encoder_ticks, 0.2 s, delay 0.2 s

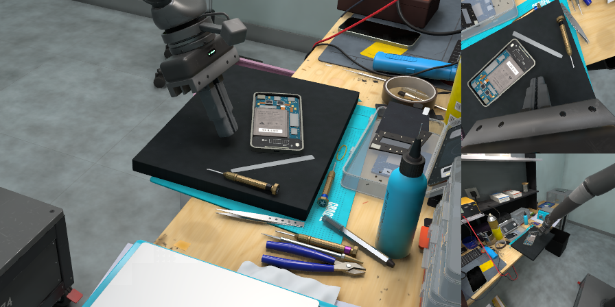R joints -8 43 -8 98 7 13 3, 747 15 46, 45 -4 -89, -10 -100 0, 3. Camera 1056 -688 532, -32 76 -57, 91 42 4
1954,2539,1956,3163,2125,2195,2083,3

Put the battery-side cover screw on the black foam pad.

1953,2548,1956,3164,2126,2183,2084,5
